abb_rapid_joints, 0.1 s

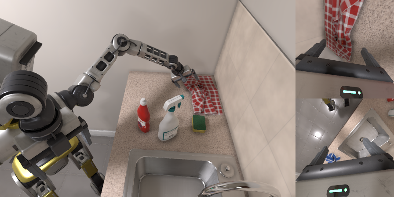R joints 153 -1 -113 67 -25 100 -120, 340 37 410, 0 0 -100, 0 100 0, 110. L joints 32 115 -72 73 -74 31 -78, 229 807 97, 28 51 -81, -62 -55 -56, 110. Torso joints 444. Base. Camera 623 20 822, -47 51 -72, 73 68 0
T_ROB_R: MoveAbsJ [153.0,-0.5,-112.9,66.9,-24.9,100.3,-120.1], vmax, fine, tool0;
T_ROB_R: g_MoveTo 110.0;
T_ROB_L: MoveAbsJ [32.2,114.9,-71.9,73.4,-73.7,30.6,-78.4], vmax, fine, tool0;
T_ROB_L: g_MoveTo 110.0;
Set_torso [443.6];
Set_base [0.0,0.0,0.0];

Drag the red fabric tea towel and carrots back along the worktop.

T_ROB_R: MoveAbsJ [153.0,-0.6,-112.9,66.8,-24.9,100.4,-120.1], vmax, fine, tool0;
T_ROB_L: MoveAbsJ [24.6,108.0,-57.4,63.3,-78.5,48.1,-82.6], vmax, fine, tool0;
T_ROB_L: g_MoveTo 104.0;
Set_base [0.1,-0.1,0.0];
